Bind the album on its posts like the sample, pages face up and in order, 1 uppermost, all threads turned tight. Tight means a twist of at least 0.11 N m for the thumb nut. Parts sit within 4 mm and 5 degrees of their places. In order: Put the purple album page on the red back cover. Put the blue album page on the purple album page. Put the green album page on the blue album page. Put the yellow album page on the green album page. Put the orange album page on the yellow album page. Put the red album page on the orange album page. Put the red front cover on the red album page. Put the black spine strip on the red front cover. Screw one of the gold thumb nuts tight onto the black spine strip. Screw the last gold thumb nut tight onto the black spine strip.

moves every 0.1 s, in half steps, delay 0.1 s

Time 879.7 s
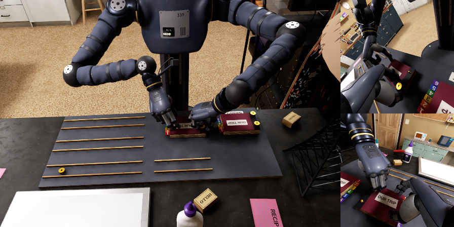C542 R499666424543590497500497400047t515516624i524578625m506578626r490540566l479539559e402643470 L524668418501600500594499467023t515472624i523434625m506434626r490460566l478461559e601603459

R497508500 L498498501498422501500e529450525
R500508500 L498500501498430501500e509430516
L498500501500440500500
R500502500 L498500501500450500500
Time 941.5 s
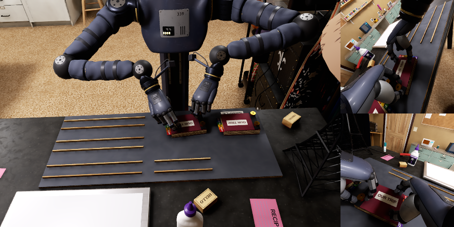C542 R499668426543590498514491401047t515516624i523578625m506578625r490540566l478540559e396633470 L522668436501600500565499576014t516467624i524438625m506438626r490460566l478461560e616602470

L502502499500570500500t502480493i499508497m499511495r500500497
L500500497501568502500t501479492i499510497m499512495l501499497
L500500497501564502500t501479492r500500497l501500497
L500500497500562500500t501476489i498511496m500514493r500500497
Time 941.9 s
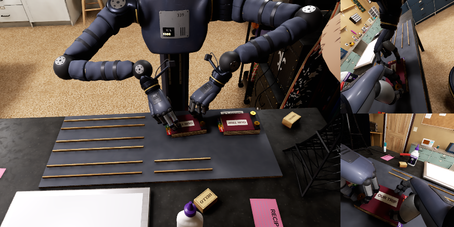C542 R499668426543590498514491401047t515516624i523578625m506578625r490540566l478540559e396634470 L523668436501600500594499535010t517465624i524440624m505439625r490460563l479460557e616597471

L499500496500568500500r500500497l500500498e492548488
L499500496500578500500t500478491m500513494r500500497l500500498e487574485
L500500497501586502500t499477490m499513494l500500498
L499500498500596500500r500499497l500499498
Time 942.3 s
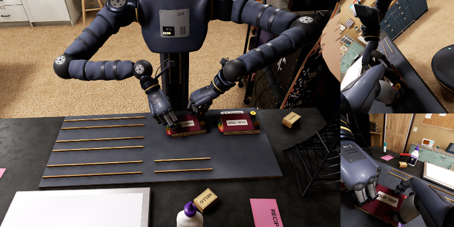C542 R499668426543590498514491401047t515516624i523578625m506578625r490540566l478540559e396633470 L523668436500600500598500480010t517465623i524440624m506440625r490460559l479460554e613608467

L497500497500604500500t498479492i498509497m500512495l500499498
L497500497500606500500t498480492l500499498
L496500498502608499500t497481493i498508498m500511496r500499499e415500449
L497500500502608499500t497482494i499507498m499510496l500499499e409488451
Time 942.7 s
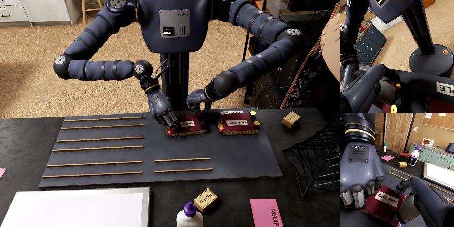C542 R499668426543590498514491401047t515516624i523578625m506578625r490540566l478540559e396633470 L523668436499600499554500416010t517466624i523441624m506440625r490459557l478459552e597611457

Rt494496500 L497500500500608497500t497483494i499506498m499509496r499499499e410480459
L497502500499608498500t497485495i499505499m500507497r499499499
L496500498499602498500t496487496i499503499m500506497e427476476
L497500500500576497500t496489496i499503499m500505498r500499499e443462483
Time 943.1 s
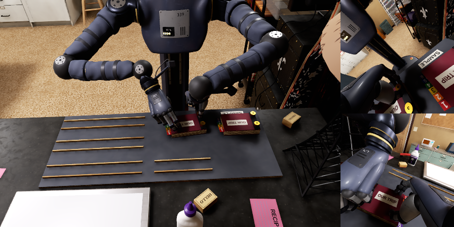C542 R499668426543590498514491401047t515516624i523578625m506578625r490540566l478540559e396633470 L523668436499600499479499402011t517466624i523440625m506440625r490458556l478458551e580607450

L497500500500548497500t495490497i500502499m500505498e463466490
Lt496491497m500505498
L498502501500508500500
hold
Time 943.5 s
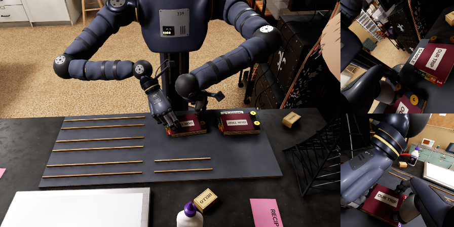C542 R499668426543590498514491401047t515516624i523578625m506578625r490540566l478540559e396633470 L522668436499600500459499409012t516467624i524439625m506439626r490457556l478458551e576603449

L498500501500500497500t496490497i499503499
Rt494497500 Lt496488496i499504499m500506497
Lm500507497
Lt498491497i499503499m500505498
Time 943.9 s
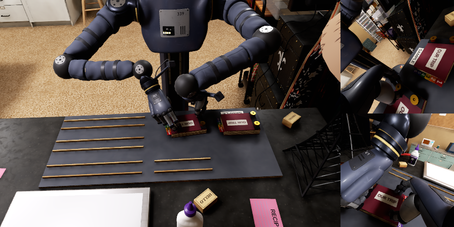C542 R499668426543590498514491401047t515516624i523578625m506578625r490540566l478540559e396633470 L522668436500600500458500409012t515467624i524440625m506439626r490457556l478458551e576603448

L497502500500498500500t500498500i500501500m500501500
L497500500500486500500t500501500i500499500m500499500
L500500500499448498500t500502500i500497500m500498500e532502507
L502500499499410498500t499503500i500496500m500496500
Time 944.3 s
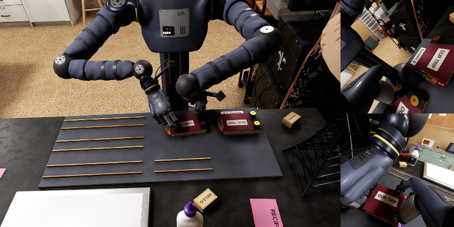C542 R499668426544590498514491401047t515516624i523578625m506578625r490540566l478540559e396633470 L522667436500600500475500403016t516469625i524438625m506438626r490457556l478458551e578603449

L503500497500394500500t500503500e578502523
L504502499500390500500
L504502499500390500500t500502500m500498500r500500503l501502502e589498537
L503502497500392500500m500499499r500501504l501503503
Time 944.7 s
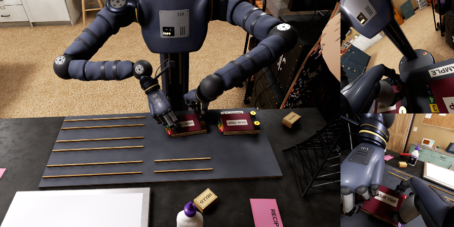C542 R499668426543590498514491401047t515516624i523578625m506578625r490540566l478540559e396633470 L522667436500600499554499416022t516472625i524435625m506434626r490457556l478459551e596604456

L502502499500392500500r500502507l500502506e587486552
L502502499500392500500t499500500i500499500r500501504l500500504
L502502499498402501500r500500504l500500503e561468548
L503502500498412501500r500500502l501500502e540448537
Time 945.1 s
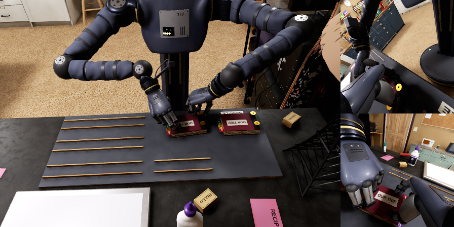C542 R499668426543590498514491401047t515516624i523578625m506578625r490540566l478540559e396633470 L523667436501600500596499471023t515472625i524435625m506434625r490459562l478461557e608601463

Rt494497501 L500502500500422500500r500500502
L499502498500436500500r500500502l500500502
L500502500501444502500
L500502500501446502500r500501501l500500501e506488508
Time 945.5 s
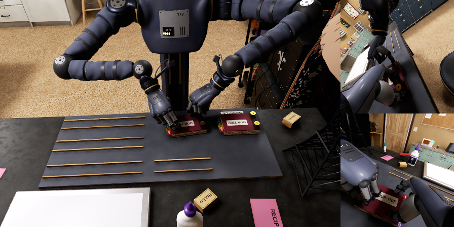C542 R499668426544590498514491401046t515517625i523578625m506578625r490540566l478540559e396633470 L523668436501600500595499530023t515472625i524434625m506434625r490459565l478461559e613588470

L500502500500442500500r500501501e516528507
Rt494496500 L500502497500436500500e517558504
L500500494500432500500e510574499
L500500494500438500500e499566493
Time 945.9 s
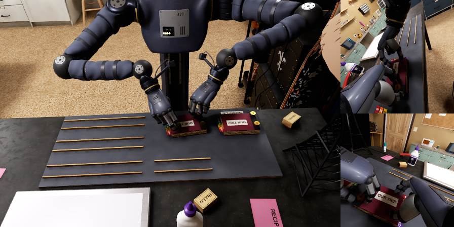C542 R499668426543590498514491401046t515517625i523578625m506578625r490540566l478540559e396633470 L522668437501600501576499565023t515472625i524434625m506434625r490460566l478461559e616594471

L500502494498454501500
Rt494496499 L499504496498472501500
L499502498500488500500
hold
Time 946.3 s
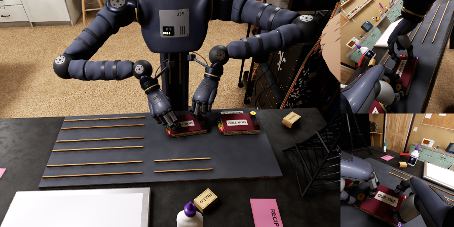C542 R499668426543590498514491401047t515517624i523578625m506578625r490540566l478540559e396633470 L522668436500600500553500585023t515472625i524434625m506434625r490460566l478461559e615604469

Rt494495500 L500502497
hold
Rt494496501 Lt500495500i500505500m500505500
hold
L503502497500502500500t500495500i500505500m500505500
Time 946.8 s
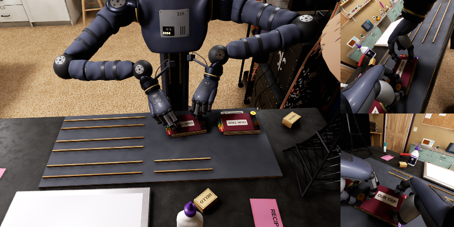C542 R499668426543590498514491401047t515516624i523578625m506578625r490540566l478540559e396633470 L522668436500600500553500585016t515469625i524438625m506437625r490460566l478461559e615604469

L502502496500506500500t501493498i499503499m500503499
L502502496500518500500t502483494i498507498m499507497r500500497l501499498
Re504512502 L503502497502544499500t502476490i498511496m499510495e513474512
L503502497502566499500r500500497l501500497
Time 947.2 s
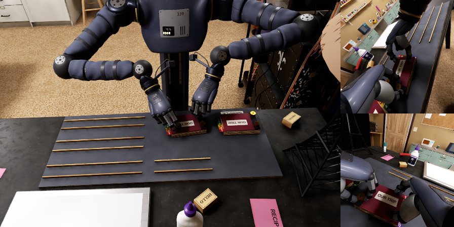C542 R499668426543590498514491401047t515516624i523578625m506578625r490540566l478540559e396633470 L523668437501600500567499574011t516465624i524439625m506439625r490460564l479460558e616601470

L502502496500570500500t502478491i498513495m500511495r500500497l500500498
L500500494501566502500t501478491r500500497l500500498
L499500496501564502500r500500497l500500498
L499500496500564500500t500479492r500500497l501499498e492518491
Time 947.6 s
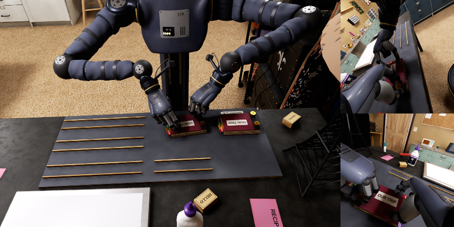C542 R499668426543590498514491401047t515516624i523578625m506578625r490540566l478540559e396633470 L523668436501600500595499532009t517465623i524440625m506440624r490460561l479460555e617597471

L499500496500572500500t499480492i498511496m500509496l501499498e491554487
L500500497500580500500t499481493i498510497m500508497r500499497l500499498e478570480
Rt495495500 L500500497501588502500t498483494i498509497m500507497l500500498
L499502498501598502500t498484494m500507497l500500498
